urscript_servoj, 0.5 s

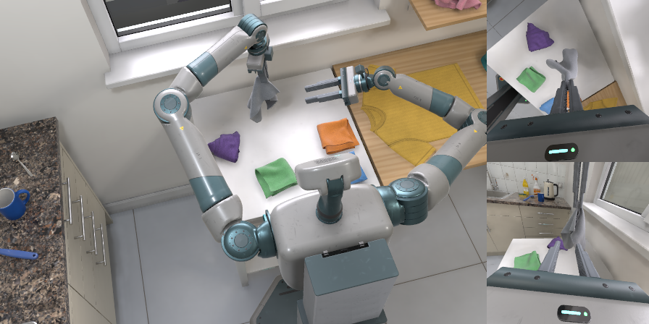R joints 63 58 -59 114 -62 38 -39, 600 -112 1039, 25 92 -31, 97 -26 0, 40. L joints 111 18 -89 80 -73 93 129, 656 29 1112, 8 -11 -99, 90 -42 12, 6. Torso joints 635. Base. Camera -530 254 2536, 52 -5 -85, -22 -97 -8
servoj([1.1052, 1.0089, -1.0306, 1.9963, -1.0848, 0.6675, -0.6765]) # right
rq_move(176) # right
servoj([1.9363, 0.3182, -1.5559, 1.4050, -1.2688, 1.6148, 2.2467]) # left
rq_move(243) # left
set_torso([0.635])
set_base([0.000, 0.000, 0.0000])

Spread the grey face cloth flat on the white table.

servoj([1.9366, 0.3183, -1.5561, 1.4051, -1.2687, 1.6145, 2.2485]) # left
rq_move(244) # left
set_base([0.000, 0.000, 0.0003])
